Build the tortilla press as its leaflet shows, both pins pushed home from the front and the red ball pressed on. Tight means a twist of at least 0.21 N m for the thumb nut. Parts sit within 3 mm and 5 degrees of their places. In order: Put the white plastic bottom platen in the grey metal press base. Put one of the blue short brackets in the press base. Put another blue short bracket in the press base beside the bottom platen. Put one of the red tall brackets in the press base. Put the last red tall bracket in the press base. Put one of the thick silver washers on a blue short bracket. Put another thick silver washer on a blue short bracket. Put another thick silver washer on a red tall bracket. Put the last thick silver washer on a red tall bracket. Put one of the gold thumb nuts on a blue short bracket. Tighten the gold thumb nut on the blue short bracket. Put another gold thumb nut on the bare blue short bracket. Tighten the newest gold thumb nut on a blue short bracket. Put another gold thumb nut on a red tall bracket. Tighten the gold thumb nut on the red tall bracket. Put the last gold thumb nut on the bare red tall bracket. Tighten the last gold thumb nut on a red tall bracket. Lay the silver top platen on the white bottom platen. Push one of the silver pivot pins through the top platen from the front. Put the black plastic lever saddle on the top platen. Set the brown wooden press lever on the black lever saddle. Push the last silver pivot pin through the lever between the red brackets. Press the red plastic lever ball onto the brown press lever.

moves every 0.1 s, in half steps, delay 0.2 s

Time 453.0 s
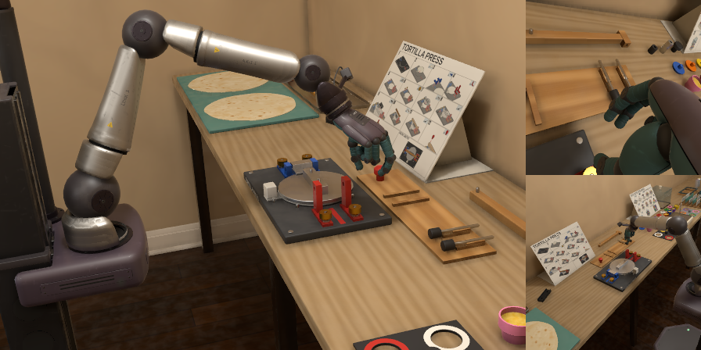C523 R552639575507599510582501443038t515521624i524573625m506573625r490540566l478539560e437563590

R585502375505566493500
R580512385505560493500
R569526399503552494500
R550548426501542495500
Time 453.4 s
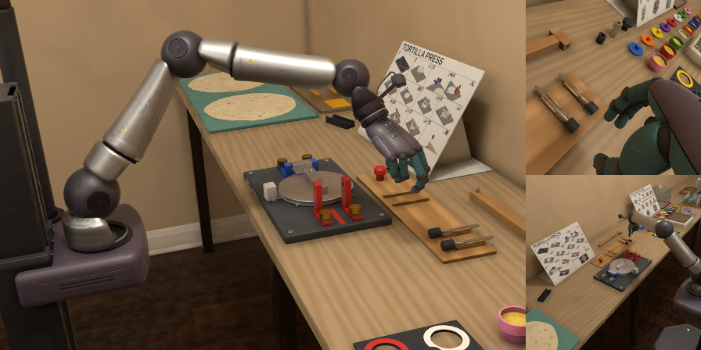C523 R568639553514599509553500415038t515521624i524573625m506573625r490540566l478539560e455575592

R530562455501534495500
R511562480501524497500
R503550494501516497500
R498530497
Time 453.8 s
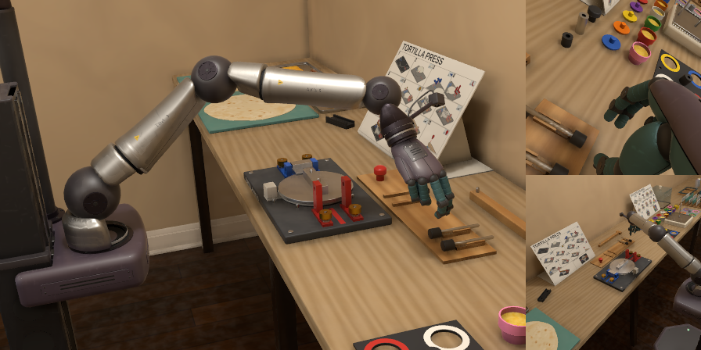C523 R577647541519598507530501405038t515521624i524573625m506573625r490540566l478539560e469589588

R497514499499504498500
hold
hold
hold
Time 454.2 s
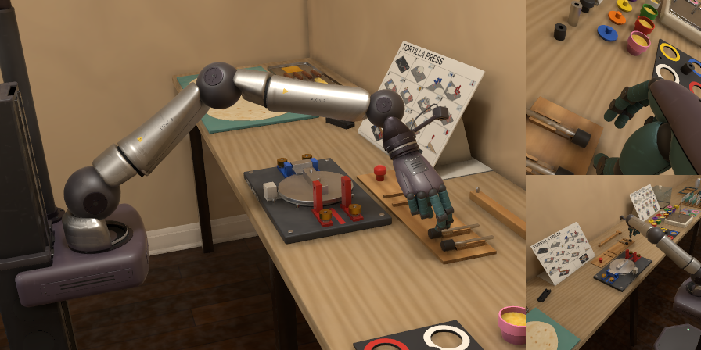C523 R577653541520598505525500403038t515521624i524573625m506573625r490540566l478539560e472593589

hold
hold
R498498501
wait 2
R515514498
R531532498
R536556495
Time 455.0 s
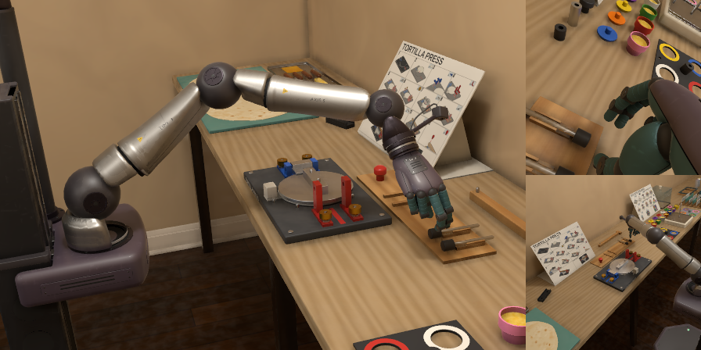C523 R577653541520598505525500403038t515521624i524573625m506573625r490540566l478539560e472593590

R529566495501502502500
R514560497
R506548499
R500528500
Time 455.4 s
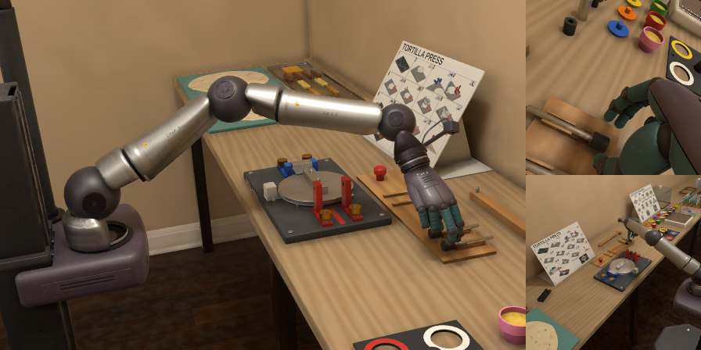C523 R583662541520598505525500403038t515521624i524573625m506573625r490540566l478539560e477600587

hold
hold
Rt500505500i500495500m500496500
hold
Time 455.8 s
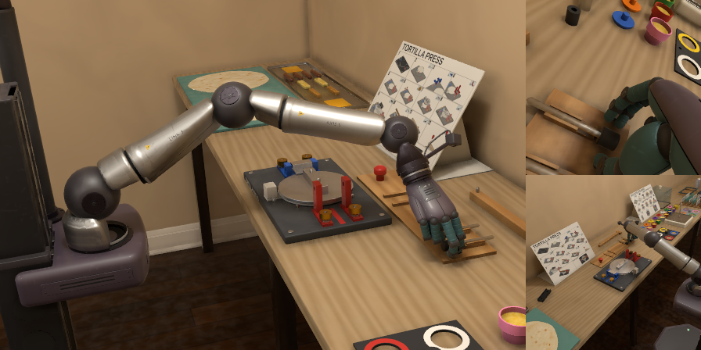C523 R583667540520598505524501403038t515521624i524573625m506573625r490540566l478539560e479603587

Ri500495500m500495500
Rt500504500i500495500m500496500
Rt500504500i500495500m500496500
Rt500504500i500495500m500495500
